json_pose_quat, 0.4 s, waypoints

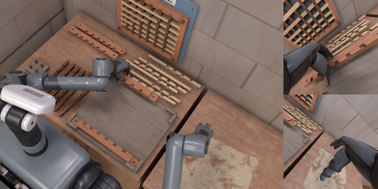R 472 -343 1073, -1 0 -100, 100 3 -1, 96, tips 17 -13 122, 29 106 123, 6 107 125, -13 40 67. L 591 101 953, 6 -4 -100, -100 -2 -5, 27, tips 16 -25 123, 25 -69 125, 6 -69 124, -13 -42 57. Base. Camera -75 -387 2264, 43 24 -87, 59 -81 7
{"right": {"position": [0.472, -0.343, 1.073], "rotation": [0.002, -0.696, -0.718, 0.002], "gripper": 0.096, "thumb": [0.017, -0.013, 0.122], "index": [0.029, 0.106, 0.123], "middle": [0.006, 0.107, 0.125], "ring": [-0.013, 0.040, 0.067]}, "left": {"position": [0.591, 0.101, 0.953], "rotation": [0.005, -0.715, 0.698, -0.034], "gripper": 0.027, "thumb": [0.016, -0.025, 0.123], "index": [0.025, -0.069, 0.125], "middle": [0.006, -0.069, 0.124], "ring": [-0.013, -0.042, 0.057]}, "base": [0.000, 0.000, 0.000]}

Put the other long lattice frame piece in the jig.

{"right": {"index": [0.029, 0.106, 0.124]}, "left": {"position": [0.578, 0.014, 0.949], "rotation": [0.002, -0.716, 0.697, -0.043], "gripper": 0.013, "thumb": [0.022, -0.062, 0.107], "index": [0.024, -0.048, 0.118], "middle": [0.006, -0.051, 0.117], "ring": [-0.013, -0.041, 0.058]}}
